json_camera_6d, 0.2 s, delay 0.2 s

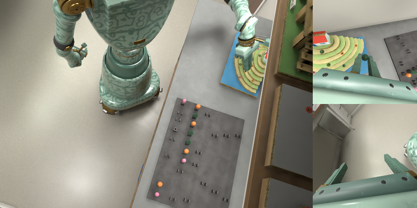R -513 -380 1596, -17 -61 77, 81 36 47, 110. L 418 -174 1130, 27 71 65, -71 60 -36, 19. Base. Camera 1945, 11 -34 -93
{"right": {"position": [-0.513, -0.380, 1.596], "rotation": [0.565, -0.705, -0.430, 0.807, 0.363, 0.466], "gripper": 0.110}, "left": {"position": [0.418, -0.174, 1.130], "rotation": [0.646, 0.361, -0.673, -0.713, 0.601, -0.361], "gripper": 0.019}, "base": [0.000, 0.000, 0.000]}

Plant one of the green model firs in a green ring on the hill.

{"right": {"position": [-0.513, -0.381, 1.596], "rotation": [0.565, -0.705, -0.430, 0.807, 0.363, 0.465], "gripper": 0.110}, "left": {"position": [0.491, -0.250, 1.160], "rotation": [0.817, 0.238, -0.526, -0.473, 0.798, -0.374], "gripper": 0.017}, "base": [0.000, 0.000, 0.000]}
